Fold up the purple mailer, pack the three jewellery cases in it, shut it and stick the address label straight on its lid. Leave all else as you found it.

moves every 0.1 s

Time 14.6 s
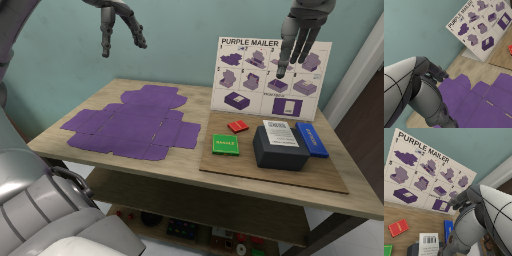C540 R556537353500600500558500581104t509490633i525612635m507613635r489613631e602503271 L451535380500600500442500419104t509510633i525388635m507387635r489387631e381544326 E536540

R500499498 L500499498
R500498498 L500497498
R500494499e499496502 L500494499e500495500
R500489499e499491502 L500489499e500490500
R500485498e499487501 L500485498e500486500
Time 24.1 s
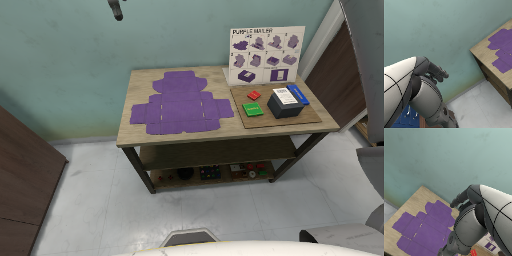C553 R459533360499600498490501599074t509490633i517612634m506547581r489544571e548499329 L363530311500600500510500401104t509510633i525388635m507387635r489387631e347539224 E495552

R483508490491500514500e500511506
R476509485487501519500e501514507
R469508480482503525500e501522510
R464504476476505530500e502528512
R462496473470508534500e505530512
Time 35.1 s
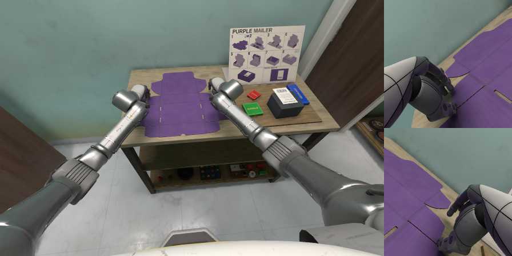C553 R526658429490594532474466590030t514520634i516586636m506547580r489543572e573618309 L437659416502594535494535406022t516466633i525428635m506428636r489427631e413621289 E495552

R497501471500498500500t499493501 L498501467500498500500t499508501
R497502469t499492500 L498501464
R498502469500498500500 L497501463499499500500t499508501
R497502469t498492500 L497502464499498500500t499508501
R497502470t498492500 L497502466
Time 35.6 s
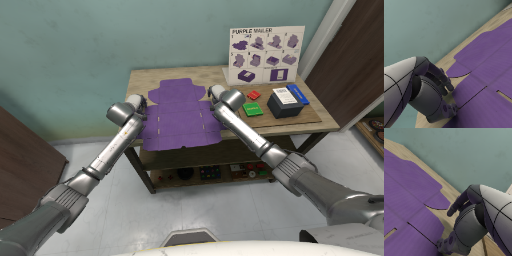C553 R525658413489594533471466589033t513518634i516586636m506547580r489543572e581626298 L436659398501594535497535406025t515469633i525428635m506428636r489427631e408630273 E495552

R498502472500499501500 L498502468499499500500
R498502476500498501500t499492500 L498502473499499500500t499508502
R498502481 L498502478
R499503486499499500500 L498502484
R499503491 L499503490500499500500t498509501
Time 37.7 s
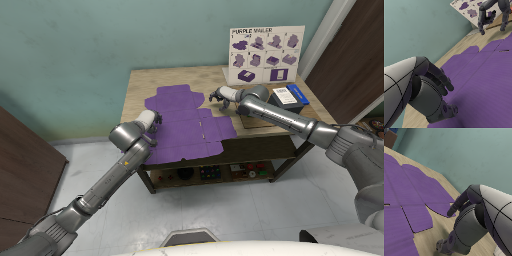C553 R530654405471593524429462559034t513516635i516586636m506547580r489543572e611600307 L461652365508594534476535409027t515471634i525428635m506428636r489427631e404636255 E495552

R506498499501485503500e503470519 L531501475500508499500
R504497499502485504500 L533501474499508499500
R502497498503485507500 L536501473499509500500
R502499497504486510500 L538502472500509500500
R504500497505488512500 L531505476500508500500
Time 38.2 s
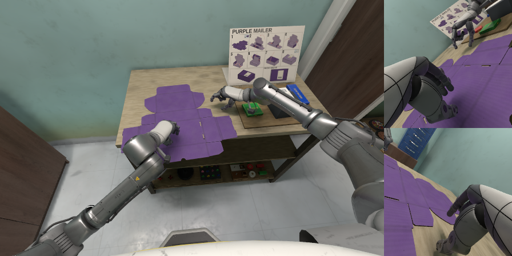C553 R532654405454586521422449537034t513516635i516586636m506547580r489543572e608598310 L481653351513594532462534414027t515471634i525428635m506428636r489427631e409639250 E495552

R504500498506490514500 L521507483500506499500
R502500498505493511500 L510511491
L503513496
L501513498500501500500
L500514499
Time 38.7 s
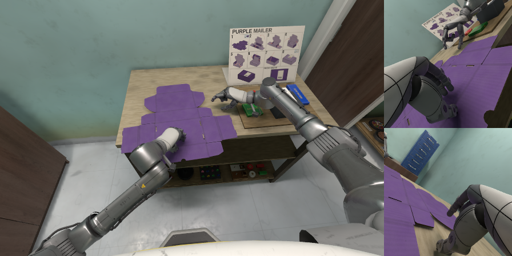C553 R533654405442579521426438527034t513516635i516586636m506547580r489543572e601605310 L485659348515594531458535416027t515471634i525428635m506428636r489427631e412641247 E495552

L499511499
hold
hold
Lt500501501
hold
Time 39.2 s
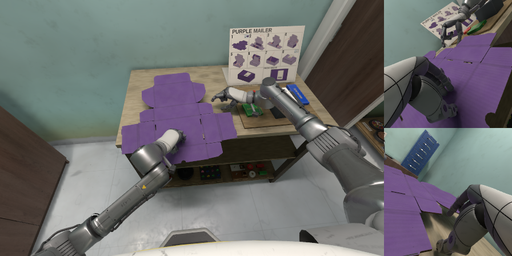C553 R533654405442579521426438527034t513516635i516586636m506547580r489543572e601605310 L485661348515594531458534416026t515470634i525428635m506428636r489427631e412641246 E495552

hold
R499498498 Lt500502500
hold
hold
hold
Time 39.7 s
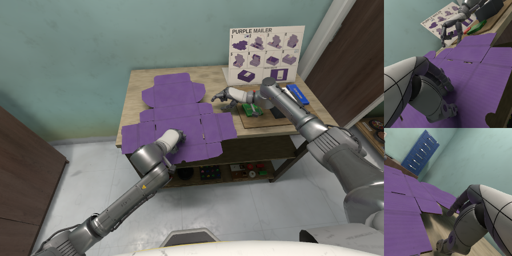C553 R533654405442579521426438527034t513516635i516586636m506547580r489543572e602605310 L485661348515594531458534416026t515470634i525428635m506428636r489427631e412641246 E495552

R489497495501497502500 Lt500502501
R478496491502495505500 Lt500503501
R474496491502495505500
R474497493501495504500
R474498494501495504500e482501509
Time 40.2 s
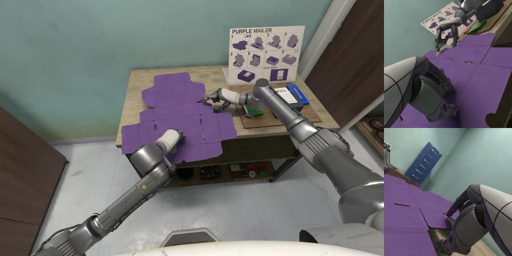C553 R522653402435574518429433521034t513516635i516586636m506547580r489543572e596608310 L485661348515594531458534416026t515470634i525428635m506428636r489427631e412641246 E495552

R476499494501495504500
R485499496
hold
hold
R500498499 Lt499503500
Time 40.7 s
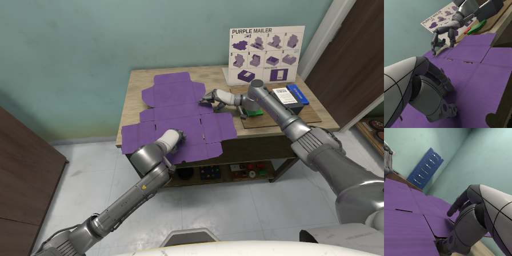C553 R516653400432572516430430517034t513516635i516586636m506547580r489543572e592609312 L485662348515594531458534416027t515471634i525428635m506428636r489427631e412641246 E495552

Rt500498499i500498499 Lt499504500i500499501m500498500r500499500
Rt500502500i500495500 Lt499508500i500495501m500495500r500495500
Rt500503500i500495500 Lt498513499i500492500m500492499r500492500
Ri500495500 Lt497517499i500490499m500490499r500490500
Rt501504500i500494500 Lt497519499i500489500m500489500r500489500
Rt501504500i500494500 Lt497519498i500489500m500489500r500489500
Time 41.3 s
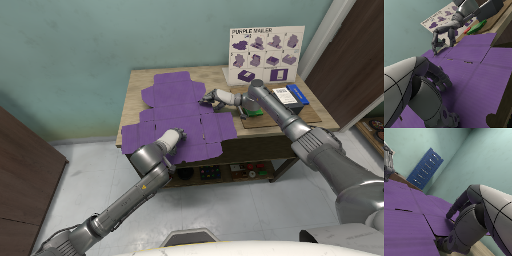C553 R516653400432572516430430517027t513519635i516578636m507547580r489543572e592609312 L485662348515594531458534416058t512489633i525415635m506415635r489414631e412641246 E495552

Rt501504500i500495500 Lt497518498i500489500m500489500r500489500
Rt501505500i500494500 Lt498515498i500490500m500490500r500490500
Rt501505500i500494500 Lt499508499r500494500
Rt500501500i500494500 Lt500502500i500497500
Ri500497500 Lt500498501
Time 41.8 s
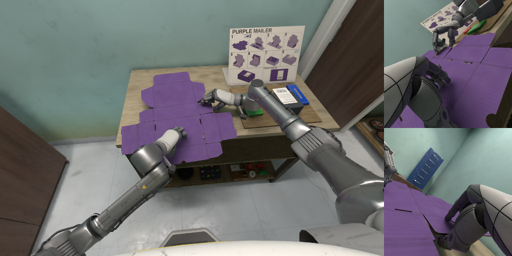C553 R516653400432572516430430517020t514524635i516571636m507547580r489543572e592609312 L485662348515594531458534416085t510505631i525404636m506403635r489403631e412641246 E495552

Rt501513497i501488497m500500498r500501498 Lt501495501
Rt502524494i503480493m500500496r500500497 Lt501493501
Rt503527492i504477491r500500497 Lt501492501
Rt501520493i504481492m500500497r500500497 Lt501492501
Rt499514495i503483492m500500497r500500497 Lt501493500
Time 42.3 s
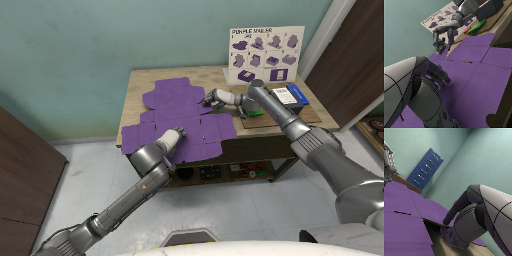C553 R516652400432571516431430517000t517541630i519559632m507547576r489543568e592609312 L485661348515594531458534416079t511498633i525404635m506403635r489403631e412641246 E495552

Rt499516493i503481490m500500497r500500497 Lt501494500
Rt499516493i502480490m500500497r500500497 Lt501495500
R500500499500499499500t500521492i504477489m500500497r500501497 L500499500t501496500
R500500499500498498500t500521491m500500497r500501497 L500490500e496498506
R500501499500497498500t500519493i503480491m500500497r500501497 L500481501t501497501e493496512
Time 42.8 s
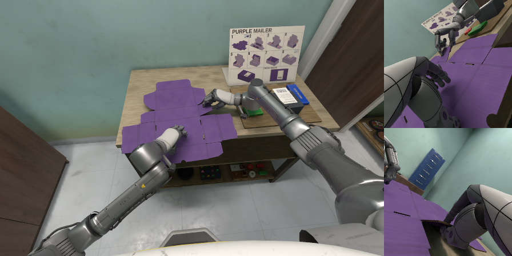C553 R516653400432572514429431515000t517541631i518556632m507547571r489544563e591608313 L485658348515594531458534416073t512492633i525404635m506403635r489403631e411641247 E495552

R500500499499497497500t500522491i504478489m500500497 L498480503499504501500e488491519
R499499499499497497500t499515495i502485494m500501497r500501498 L496484506498508503500e480485527
R500499499500496497500t498507498i501492497r500501498 L493491512497513505500t500502500
R500501498500496497500t498506499i501494498m500501498r500501499 L489497517496518507500t500503500
R499500499500497497500t498507498r500502499 L488499520495520508500
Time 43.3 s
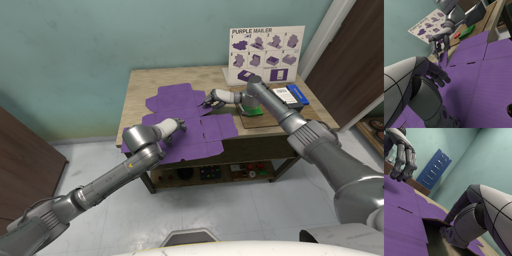C553 R516654400435576509425435511000t517540632i518556633m507549567r489546560e589605316 L482654354512597523437525426073t511493634i525404635m506403635r489403631e399630263 E495552

R499500499499497497500t499510497i502491497r500501500 L488500520495521508500
R500500498499496497500t499510497 L488500520495521508500t500501500
R500500498500496497500t498510497 L488500520494521508500
Rt498510497i501490496m500500501 L488500520494521508500
Rt498510497 L489500519495519507500
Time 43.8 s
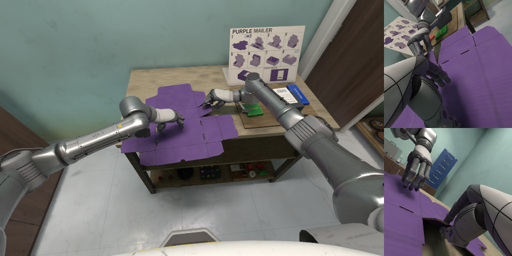C553 R516655399438578505422438507000t517540633i518556634m507549567r489547560e587603318 L475655364502599510411506455074t511494634i525404635m506403635r489403631e387605288 E495552

Rt498511497 L492503513497513505500
Rt498511497i502489496 L496507507498508503500
Rt498511496 L498511502
R500498498t498511496 L499512500
Rt498512496i502488495 L500514499
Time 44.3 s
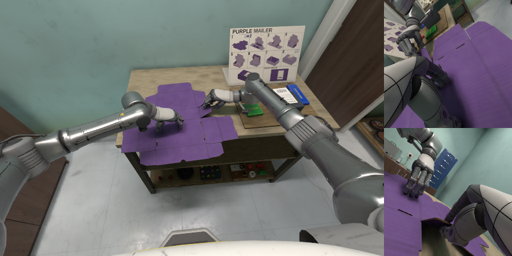C553 R516655399438578505422438507000t517541633i519556634m507549568r489547560e587603318 L473660368500600507406502465075t511494634i525403635m506403635r489403631e388599295 E495552

Rt498512496 L500515499
Rt499515494i502486494 L498514498
Rt499519492i503483492
Rt500523490i504480490
Rt500526489i504477488
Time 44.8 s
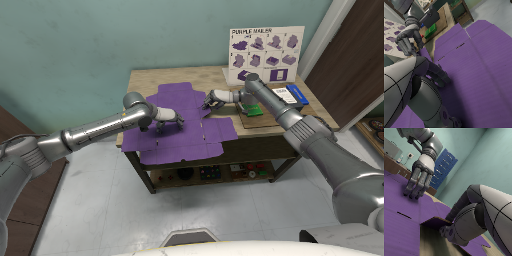C552 R516655399438578505422438507000t517541633i518554634m507549568r489547560e586603319 L474660369499600507406501465076t511495633i525403635m506403635r489403631e389599296 E495552

R500496501500500498500t501530486i506473485
R496494500499500491500t501530486 L498513498t500499501
R492492498499500485500t501531485i505472484 L498514498i500501501
R490491496499500482500t501532485
R489491494499499482500t501532485 L497515498
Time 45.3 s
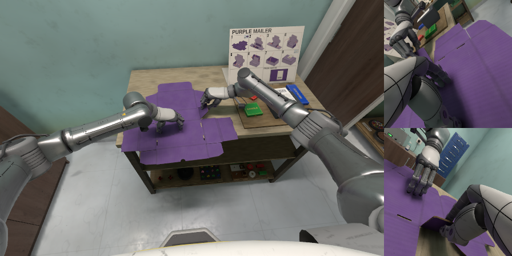C552 R513653399457590504410457508000t517541633i519554634m507549568r489547560e591599320 L474660369499600507406502465076t511496634i525405636m506403635r489403631e389599297 E495552

R489492493500499482500t501532484e509476511 Lt500497500
R488492492501499481500t501531485e506475512 Lt500496500i499501500m500501500
R488493489502499482500t501531485e504478510 Lt500492500i499503500m500502500
R489494487503499483500t501531485 Lt500489501i499505500m500503500
R491495484504501486500t501531485 Lt500491501i499504500
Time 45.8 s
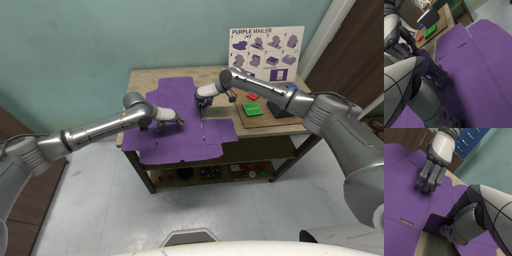C552 R509651394489599508401488505000t517541633i519554634m507549568r489547560e594587326 L474660369499600507406502465074t511495634i527404635m506405635r489403631e389599297 E495552

R492496481506503490500t501530485 Lt500493500i498503500m500501500
R493498479507505494500t501530485 Lt500494500i498502500m500499500
R494501476508507498500t501530485 Lt500495500i498501500
R495505475508509502500t500530486i506471483 Lt500496501
R496509474508510504500t500529486 Li498500501m500499500
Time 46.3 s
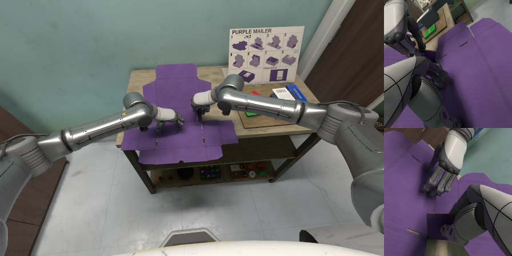C552 R508650385497597525402492517000t517542633i518555634m507549568r489547560e603589321 L474660369499600507406501465074t511495633i527404635m506405635r489403631e389599297 E495552

R497513476508510505500t503529486 Lt500497501
R497516479507510505500t503529486
R498513486504507503500t503529486 Lt500498500i498500500
Rt503529486
Rt503529486
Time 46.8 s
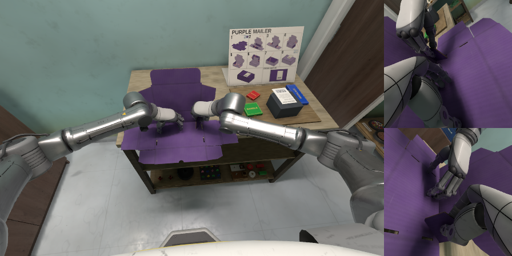C552 R507653379495594535405485528000t517543633i518555635m507549568r489547560e606604309 L474660369499600507406502465075t511495633i527404635m506404635r489403631e389599298 E495552

Rt503529486
Rt503529486
R499506499t503529486 Lt500494501i498504501m500503500r500508500
R500508498499501500500t503529486 Lt501483500i498510500m500506499
R501510496499503500500t503529486 L497513498t502470498i497517500m500510499
R501511495499504500500t503529486 L497505492500501500500t503460494i497523498m500510499
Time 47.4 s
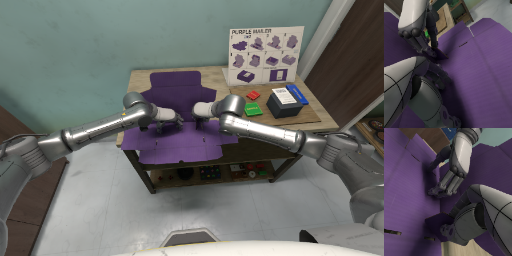C552 R507654378496594535406484531000t517543633i518555635m507549568r489547560e606606307 L473660369499600507406501465061t512488634i525409635m506412634r489411631e389599297 E495552

R502511495499504500500t503529486 L499495485500503500500t503460494i497524498m500508499r500502500
R502510497t503529486 L501487481500502499500t502471491i499523495m500513498r500505500
Rt503529486 L503480480501499498500t500483494i499516496m500515498r500508500
Rt503529486 L505485479502492496500t499489496i500513497m500514498r500510500
Rt503529486 L507491479503486495500t496521508i502491504m500495502r500501500
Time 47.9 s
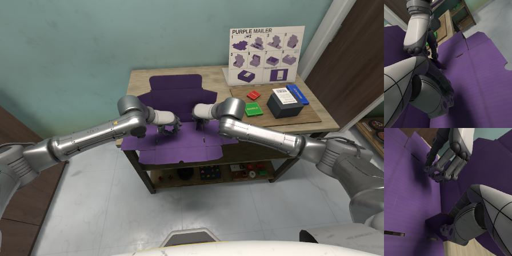C552 R508654376496594535407484533000t517543632i518555635m507549568r489547560e606608304 L475653358502600510408506460000t519449626i524438631m506431632r489420632e384600291 E495552

Rt503529486 L505495486502489496500i501491504m500494503r500501500
Rt503529486 Lt496520507i501491503m500497503r500503500
Rt503529486 Lm500504501r500509500
R500500500500500500500t503529486 L500500500
Rt503529486
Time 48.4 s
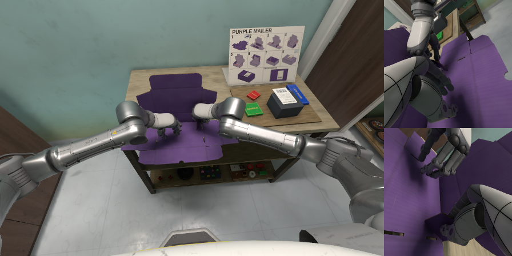C553 R508653376496593536407484533000t517543633i518555635m507549568r489547560e606608304 L476653355504599511411509455027t515471634i525428635m506428635r489427632e383605285 E495552

Rt503529486
Rt503529486
Rt503529486
Rt503529486
R501507498499500500500t503529486 L503499492501493498500
R502513497498500499500t503529486 L508498482503483495500
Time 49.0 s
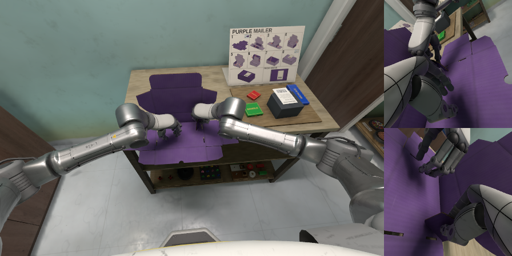C553 R508654376496594535407484533000t517543633i518555635m507549568r489547560e607608303 L477652353505599512415511448027t515471634i525428635m506428635r489428631e383607283 E495552

R503514498t503529486 L510497476504478493500
R503513499t503529486 L510497475504477493500
Rt503528486 L511498476505476493500
Rt503528486 L512498476506476492500
Rt503528486 L514499475508478492500
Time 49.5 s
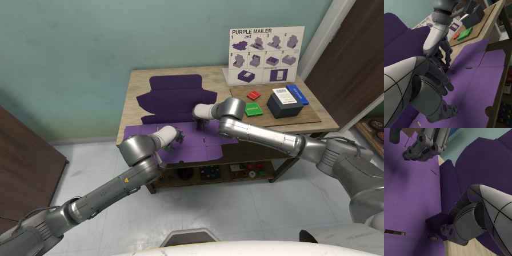C552 R508654377496594535407484533000t518544632i518556635m507549568r489547560e607608304 L483650341512596525448528419027t515471634i525428635m506428635r489428632e397632258 E495552

Rt503528486 L516501473509479493500
Rt503528486 L520505471512480494500
Rt503528486 L524508470515482495500
Rt503528486 L527510468518483496500e555511425
Rt503527487 L530512467520484496500e539502440
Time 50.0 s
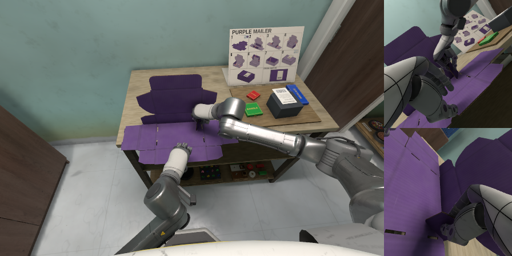C552 R508654377496594535407484533000t518544632i518556635m507549568r489547560e606608305 L495653326508584553482554418027t515471634i525428635m506428635r489428631e426646221 E495552

Rt503527487 L532515468520486496500e522499464
Rt503527487 L531518471520488496500e514499483
Rt503527487 L526524479520492496500
Rt503527487 L519532489519496497500
Rt503527487 L512538499518498498500
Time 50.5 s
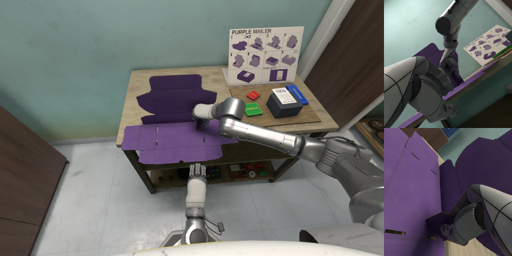C552 R508654377496594535407484533000t518544632i518556635m507549568r489547560e606608305 L508665316501558581499581442027t515471634i525428635m506428635r489428631e433646215 E495552

Rt503527487 L508541505516500499500
Rt503527487 L504530505511501500500
Rt503527486 L502512503
Rt503527486 L500502501
Rt503527487
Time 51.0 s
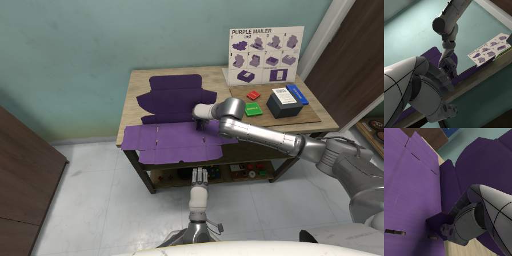C552 R508654377496594535407484533000t518544632i518556635m507549568r489547560e606608305 L510674318502547588499588453027t515471634i525428635m506428635r489428631e435647226 E495552

Rt503527487 L499500500500500500500
Rt503527487
Rt503527487 L500500503
Rt503527487 L502499513
Rt503527487 L503498522
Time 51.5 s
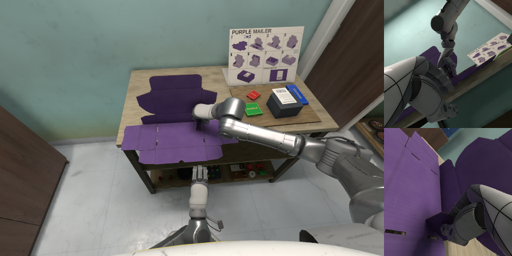C552 R508654377496594535407484533000t518544632i518556635m507549568r489547560e606608305 L510674322501546589499589454027t515471634i525428635m506428635r489428631e435647228 E495552

Rt503527487 L504496524
Rt503527487 L503492519499500500500
Rt503527487 L501483512497500500500m500496501
Rt503527487 L499476510495501500500m501490503
Rt503527487 L497474512494503500500m501487504r500495501
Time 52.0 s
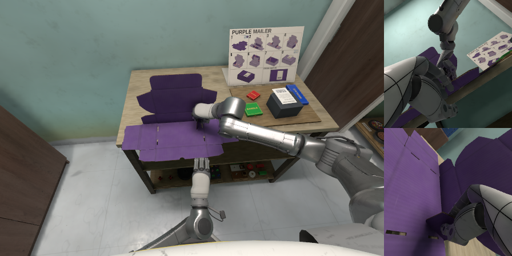C552 R508655378496593536407484533000t518545632i518557635m507549568r489547560e606608305 L512666328502550587499587450022t515471634i525428635m506437632r489431630e436647230 E495552

Rt503527487i507468482 L496475515492506500500m501485505r500494501
Rt503527487 L495476519490508501500m501483506r499494501
Rt503527487 L493479523489508501500m501485505r499495501
Rt503527487 L491483524487508502500m500489503r500499500
Rt503527487 L488484522486508502500m500494502r500501500e496500506
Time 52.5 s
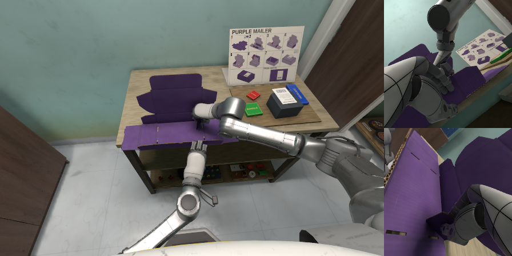C552 R508655377496593535407484533000t518545632i518557635m507549568r489547560e606608304 L509655337511566574489575434029t515471634i525428635m507423637r488425631e433647228 E495552

Rt503527487 L485486520486508502500m499496501r500502500e487499519
Rt503526487 L482490520486507503500m499498501r500502500e482497526
Rt503526487 L479495519486506503500m499500500e480495529
Rt503527487 L478498518486505504500m499500500e480494530
Rt503527487 L479502517486503504500m499500500
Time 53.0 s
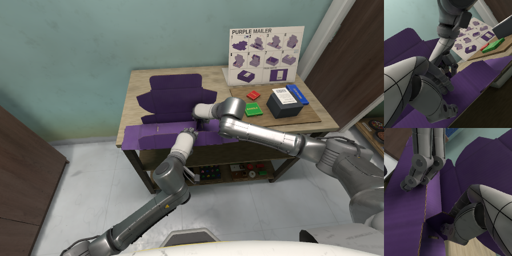C552 R508655377496593535407484533000t518545632i518557635m507549568r489547560e606608304 L499652347515584552476555420028t515471634i525428635m507425636r489428631e424645241 E495552

Rt503527487 L480505517486502504500m499500500
Rt503527487 L482508516488500504500m499500500
Rt503527487 L485510514490499504500m500500501
Rt503527487 L488514512491499503500m500499501
Rt503526487 L489517512492499502500r500497501
